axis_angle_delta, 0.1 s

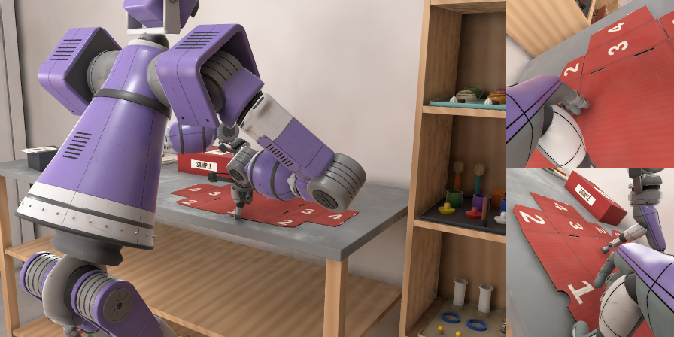R 363 -24 8, 18 14 -97, 79 57 22, 33, tips 20 13 108, 16 77 108, 6 44 75, -10 40 66. L 539 17 15, 3 -3 -100, -42 91 -4, 96, tips 13 12 123, 21 -106 124, 4 -106 126, -13 -107 122. Base. Camera -741 -844 433, 80 56 -21, 58 -82 1

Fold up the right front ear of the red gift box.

right position: 2.8 -0.2 3.1; rotation: 0.03 -0.49 0.87 2.1; gripper: 2.9; thumb: -0.4 0.4 -0.2; index: 0.0 0.0 0.0; middle: 0.0 0.0 0.0; ring: 0.0 0.0 0.0
left position: -0.4 0.1 -1.8; rotation: -0.79 0.61 -0.10 1.0; gripper: 8.6; thumb: 0.7 -1.5 0.4; middle: 0.2 0.7 0.1
base: 0.0 0.0 0.0
